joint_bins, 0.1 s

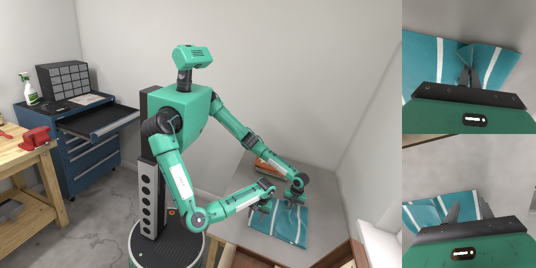R joints 39 18 -55 91 42 -100 -37, 555 -72 872, -1 0 -100, -100 -1 1, 48. L joints 53 11 -54 47 45 -81 -63, 730 154 821, 2 0 -100, 100 0 2, 5. Torso joints 767. Base. Camera 530 -927 1740, -32 83 -47, 91 41 10

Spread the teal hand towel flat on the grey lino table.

128 128 128 128 128 128 128 111 128 128 128 129 128 128 128 104 128 128 128 128
